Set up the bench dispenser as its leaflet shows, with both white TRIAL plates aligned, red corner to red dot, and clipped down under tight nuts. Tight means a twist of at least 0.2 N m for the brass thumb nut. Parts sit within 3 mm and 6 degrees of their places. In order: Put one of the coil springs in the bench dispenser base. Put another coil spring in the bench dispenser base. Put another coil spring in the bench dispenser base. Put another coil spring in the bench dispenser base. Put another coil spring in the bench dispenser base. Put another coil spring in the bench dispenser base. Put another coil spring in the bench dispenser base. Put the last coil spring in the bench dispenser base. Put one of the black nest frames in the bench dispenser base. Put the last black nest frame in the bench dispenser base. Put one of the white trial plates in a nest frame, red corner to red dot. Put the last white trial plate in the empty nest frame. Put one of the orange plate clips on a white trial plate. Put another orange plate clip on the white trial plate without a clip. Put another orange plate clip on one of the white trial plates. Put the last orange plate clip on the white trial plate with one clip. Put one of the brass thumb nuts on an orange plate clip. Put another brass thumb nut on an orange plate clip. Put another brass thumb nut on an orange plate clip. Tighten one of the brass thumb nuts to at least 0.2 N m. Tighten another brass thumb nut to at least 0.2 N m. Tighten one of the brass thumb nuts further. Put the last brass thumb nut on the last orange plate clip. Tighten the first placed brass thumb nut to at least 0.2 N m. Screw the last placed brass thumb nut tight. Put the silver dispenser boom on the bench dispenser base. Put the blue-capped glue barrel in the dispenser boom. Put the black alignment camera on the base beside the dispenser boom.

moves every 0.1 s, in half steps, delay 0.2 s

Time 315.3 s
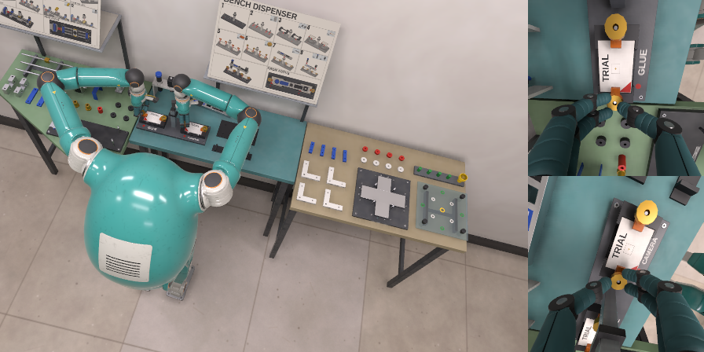C560 R473902527502600496520495402015t500486644i512516646m488519646e539848497 L426900534499600507477507403006t500510641i512486646m488488645e354842513

R503504500500604500500
R503504500500614500500e511494496
R503502500500590500500t500506498i500496499m500496499
R500502500500546500500t500501500i500499500m500500501
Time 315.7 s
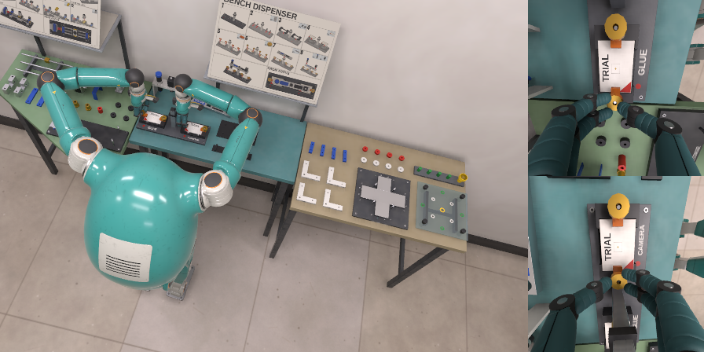C560 R474901527500600495474496404014t500486644i512516646m488519646e541848497 L426900534499600507477507403006t500510641i512486646m488488645e354842513

R499504501500488500500t500499500i500501500m500502500
R497504503500430500500t500498500i500503500m500503500
R497502503499396501500t500498500
R497500503499386501500
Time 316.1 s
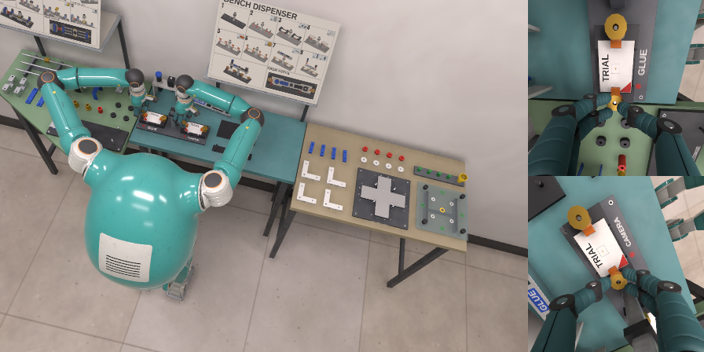C560 R474901526498600496443496418017t500484645i512517647m488520647e542847496 L426900534499600507477507403006t500510641i512486646m488488645e354842513

R499500501499386501500t500498501m500495500
R499500501500384500500
R497502500500410500500m500495500
R500502500500456500500t500506498i500495498m500496498
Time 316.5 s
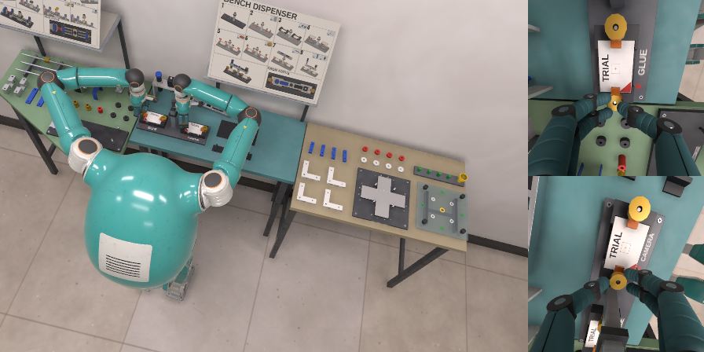C560 R473902527502600495521494402021t500482645i512519647m488521647e539848497 L426900534499600507477507403006t500510641i512486646m488488645e354842513

R503500503501512501500t500514495i500489497m500492497
R504500504501570501500t500517492i500487495m500489495
R506500502500604500500t500514494i500489497
R504500501500614500500t500513495m500488496
